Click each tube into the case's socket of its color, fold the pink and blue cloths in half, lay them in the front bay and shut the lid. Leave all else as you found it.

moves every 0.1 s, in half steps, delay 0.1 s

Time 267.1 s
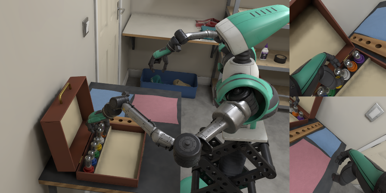C531 R530684622500600500400500505036t515521624i524572625m506572625r490540566l478539560e624645669 L461707511500600500593500463037t515479624i523428625m507428625r490459563l478460557e546669445

R505562504 L521442517l500500501
R504566502 L540456533499498498500r500501501
R504556502 L562482552499496498500r500501501
R501536502 L574500563500496500500l501501501
R501516502 L578506565500496500500
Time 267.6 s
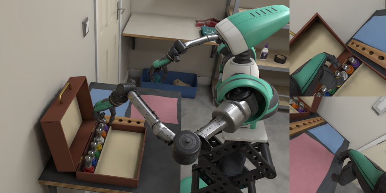C531 R531699622500600500400500505036t515521624i524572625m506572625r490540566l478539560e626647669 L469696518500600500594500465036t515479624i523428625m507428625r490460565l478460559e545667445

L578506565499496498500
L577508564499496498500
L577506566500496500500e486512529
L577506566502496499500e483512536
L575506565499496498500e482514544
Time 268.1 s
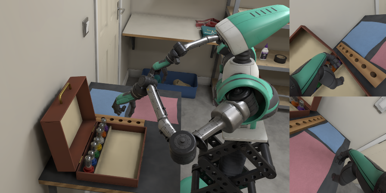C531 R531701622500600500400500505036t515521624i524572625m506572625r490540566l478539560e626647669 L490698536499600500595501469036t515479624i523428625m507428625r490460566l479461560e542671450

L577506564499496498500
L577504566500496500500
L578508565500496500500
L574506563499496498500
L569504559499496498500
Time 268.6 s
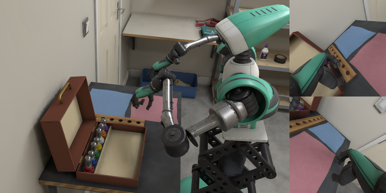C531 R531701622500600500400500505036t515521624i524572625m506572625r490540566l478539560e626647669 L511700554499600500596501472036t515479624i523428625m507428625r490460566l479461560e538676465

L558504550500496500500
L544504536
L526502521
L510500508
hold
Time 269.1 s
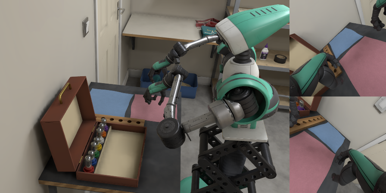C531 R531701623500600500400500505036t515521624i524572625m506572625r490540566l478539560e626647669 L524701566499600500597501475036t515479624i523428625m507428625r490460566l479461560e536680479

hold
hold
R499520491501500504500t500497500i500503500m500503500 L503522508501498504500t500504500i500496500m500497500e500502500
R497542485501500509500t500491500i500509500m500509500 L505546514503498508500t500509500i500491500m500491500
R498560479501498512500t500490500i500509500m500509500 L505562518502498511500t500510500i500491500m500491500
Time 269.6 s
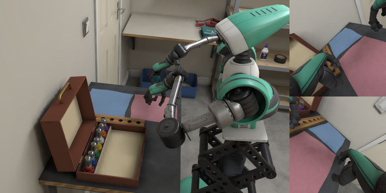C531 R530704621498600500400498505039t515520624i524574625m506574625r490540566l478539560e626647669 L525704567498600501597503476040t515480624i523426625m507426625r490460566l479461560e536680480

R497566478502498513500 L505568518503496512500
R499564481500498510500 L505564514
R500556490499498506500i500501500 L502556506502498506500
R501542497 L501544502e507510496
R502530499 L502532499
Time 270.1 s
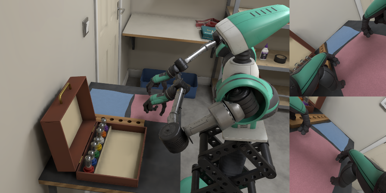C531 R529720617490599500401490503056t514511624i524582625m506582625r490540566l478539560e623652669 L525721571490599502597510478056t515489624i523418625m507418625r490460566l479461560e540686480

R500524500 L500522500
R500518500 L500518500
R491510501 L491510501
R481510503t501501501 L481508501t500500501
R472510505 L472508502t500499501
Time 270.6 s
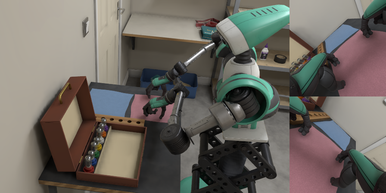C531 R529724617490599500401490503059t514508624i524582625m506582625r490540566l478539560e621654669 L525725571490599503597510478058t515491624i523418625m507418625r490460566l479461560e540687480

R469510504t502506501 L467508501t500496501
R467510505t502511501 L465508502t500491500
R468508507t502517501 L465508502t500486500
R475508505t502521500 L474508501t499484500
Rt502524500 Lt499482500
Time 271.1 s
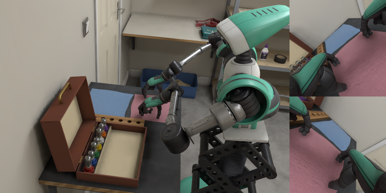C531 R523724618492600500400492503069t514498624i524582625m506582625r490540566l478539560e616656669 L519725572491600502597509478065t515498624i523418625m507418625r490460566l479461560e540686480

Rt503526499 Lt499481500
Rt503526499 Lt500481499
Rt503525498 Lt500482499
Rt503522498 Lt501484499
Rt502519498
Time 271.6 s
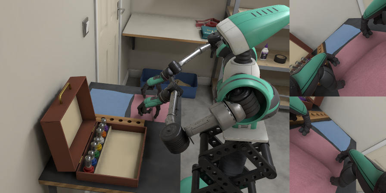C531 R522724618491600500400491503053t515514624i524582625m506582625r490540566l478539560e615656668 L518725571491600502597509478055t514488624i523418625m507418625r490460566l479461560e540686480

Rt501511499i500498500m500499500 Lt501491500i500502500m500502500
R495506503500502500500t499499501i500495500m500495500 L494506499499500498500t501499500i500505500m500505500
R498504504501502497500t499495501 L496506498499500496500t500501500
R499504503501500494500t499494501i500495500m500495500 L497506499498500494500t500502500i500505500m500505500
R501506502500500493500i500495500m500495500 L502506499498500494500i500505500m500505500
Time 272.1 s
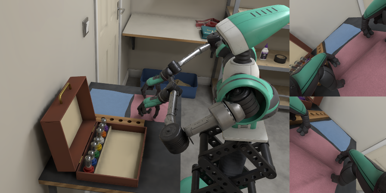C531 R522724618492600500400492504043t516519624i524578625m506578625r490540566l478539560e614656668 L518725571493600502597507478049t515486624i523423625m507422625r490460566l479461560e540686479

R504506502500500493500i500495500m500495500 L503506498498500494500i500505500m500505500
R506506501500500493500i500495500m500495500 L503506498497500492500i500505500m500505500e496494501
R508506502501500494500i500495500m500495500 L504504499i500505500m500505500
Ri500495500m500495500 L506504498i500505500m500505500
R508504502i500494500m500495500 L509504499i500505500m500505500
